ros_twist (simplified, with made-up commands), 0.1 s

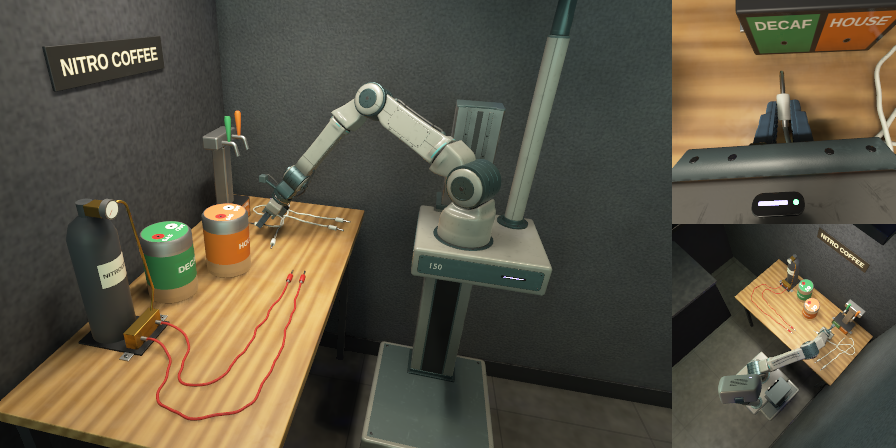R -78 -669 43, 2 -58 -82, -100 -7 2, 15. Base. Camera 1192 -128 738, -87 -19 -45, -23 97 4

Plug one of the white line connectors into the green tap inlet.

twist: {linear: {x: -0.003, y: -0.023, z: -0.010}, angular: {x: 0.01, y: -0.05, z: -0.06}}
gripper: {position: 0.000}
cmd_vel: {linear: {x: 0.000, y: 0.000}, angular: {z: 0.00}}
